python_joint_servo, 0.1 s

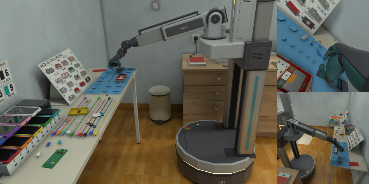R joints 12 74 172 5 -37 -8, 776 -131 832, 0 -1 -100, 99 -12 0, 2, tips 18 33 104, 19 63 104, 7 36 87, -9 31 78, -18 32 70. Torso joints 708. Base. Camera 421 1607 1405, 9 -91 -40, -99 -7 -7
arm.servo_j([0.210, 1.297, 0.172, 0.081, -0.650, -0.145])
arm.gripper.move(0.002)
arm.move_thumb(0.018, 0.033, 0.104)
arm.move_index(0.019, 0.063, 0.104)
arm.move_middle(0.007, 0.036, 0.087)
arm.move_ring(-0.009, 0.031, 0.078)
arm.move_little(-0.018, 0.032, 0.070)
torso.move(0.708)
base.move(0.000, 0.000, 0.000)

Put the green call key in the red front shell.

arm.servo_j([0.209, 1.297, 0.173, 0.080, -0.651, -0.144])
arm.gripper.move(0.001)
arm.move_ring(-0.009, 0.031, 0.077)
arm.move_little(-0.018, 0.032, 0.071)
base.move(0.011, 0.012, 0.000)
